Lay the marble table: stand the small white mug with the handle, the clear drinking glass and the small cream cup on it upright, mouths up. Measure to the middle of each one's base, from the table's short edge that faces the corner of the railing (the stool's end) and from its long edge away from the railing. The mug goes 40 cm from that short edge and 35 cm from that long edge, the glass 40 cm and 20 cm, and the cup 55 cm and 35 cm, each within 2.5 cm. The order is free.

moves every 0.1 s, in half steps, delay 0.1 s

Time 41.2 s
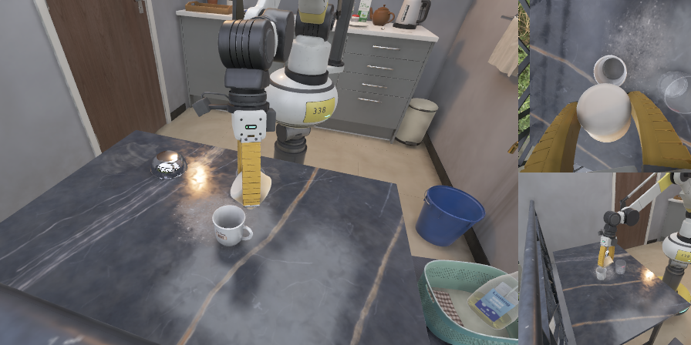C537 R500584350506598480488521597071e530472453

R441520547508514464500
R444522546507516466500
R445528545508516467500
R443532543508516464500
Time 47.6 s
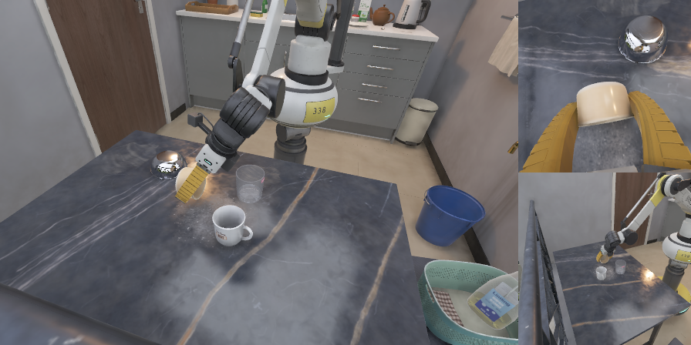C537 R466604376449585515529500596071e528485445

hold
R500500500
hold
R500498500498502496500
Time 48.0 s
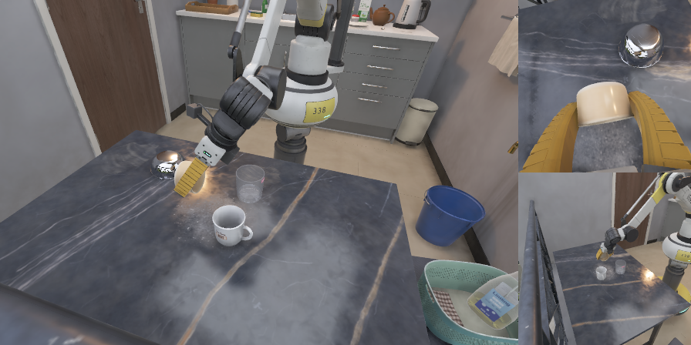C537 R466601376449585515529500596071e528483446

R498498496494504491500
R496496492489506485500
R495498487482510477500
R494502484478512472500
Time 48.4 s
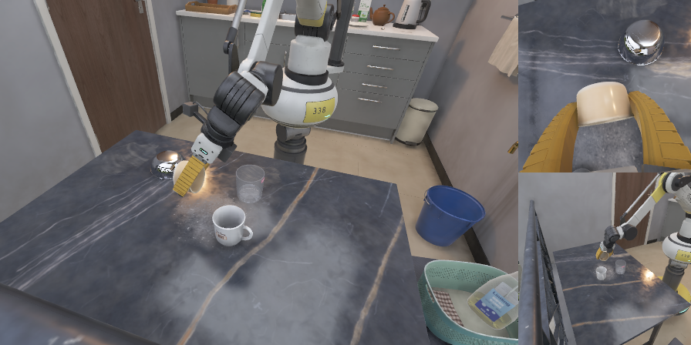C537 R466600376455588513532502595071e527482447

R493504483479514471500
R494504481479514471500
R492506480476514471500
R491506482476512471500
